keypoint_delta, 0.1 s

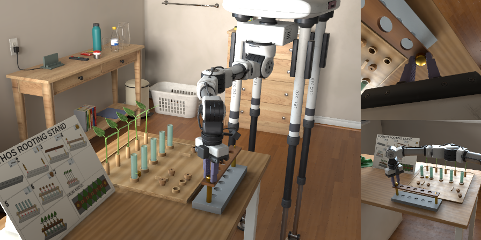R 108 655 1232, 0 100 0, 59 0 -81, 24. Base. Camera 775, 1 35 94, 100 -2 0

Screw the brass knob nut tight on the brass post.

R499500500524500481475500512 B500500500
